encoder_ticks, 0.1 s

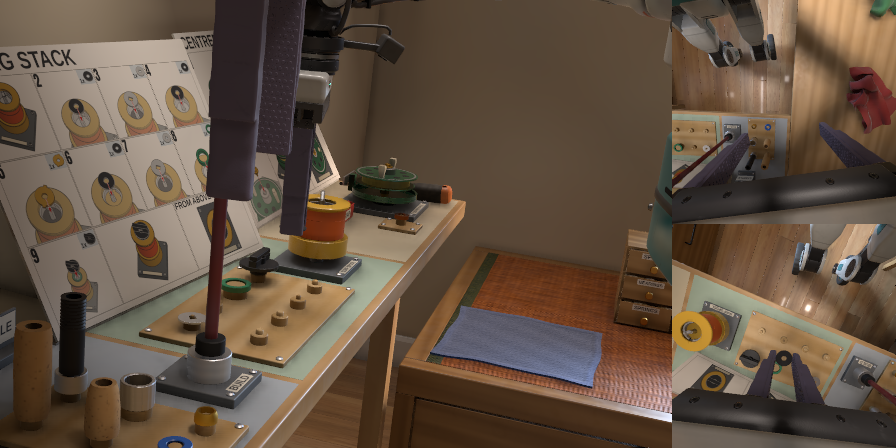R joints 93 43 -100 97 -89 82 -129, 482 -206 108, 0 1 -100, -6 100 1, 29. L joints 112 48 -97 100 106 -97 52, 454 238 265, 0 0 -100, 0 100 0, 128. Torso joints 355. Base. Camera 354 807 380, 8 -96 -26, -99 -11 10
3103,2533,915,3152,1038,2979,579,29,3328,2598,943,3186,3259,945,2638,128,355,0,0,2048

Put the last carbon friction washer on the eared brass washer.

3119,2615,923,3164,1046,3004,509,26,3328,2598,943,3186,3259,944,2638,128,355,0,0,2048
